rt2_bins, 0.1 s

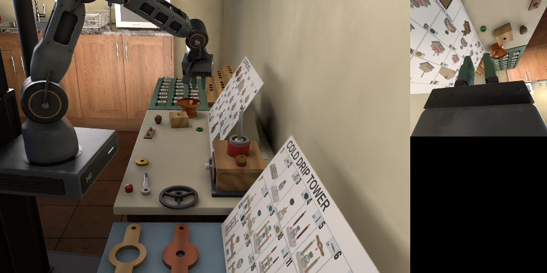R 440 303 228, 3 42 -91, -100 4 -1, 22. Base. Camera 574 -840 547, -9 91 -41, 99 11 3

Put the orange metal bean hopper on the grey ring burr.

0 119 148 123 119 128 137 196 128 128 128
